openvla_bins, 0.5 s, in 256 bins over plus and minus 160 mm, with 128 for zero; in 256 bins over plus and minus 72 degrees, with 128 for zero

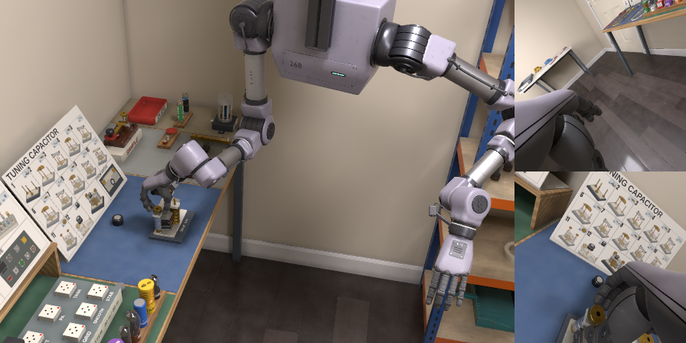R -288 106 1712, -3 83 56, -93 -23 28, 30, tips 15 24 124, 22 69 126, 5 69 126, -11 40 65, -27 37 59. L 447 283 1462, -4 83 56, 43 -49 76, 96, tips 15 12 123, 26 -105 124, 5 -106 125, -16 -106 122, -40 -102 103. Base. Camera 1158, 4 -83 -56

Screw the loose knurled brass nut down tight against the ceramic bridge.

128 128 128 132 41 70 82 128 128 128 128 128 128 128 128 128 128 128 128 128 128 129 128 128 128 128 128 128 255 128 128 128 128 128 128 128 128 128 128 128 128 128 128 128 128 128 128
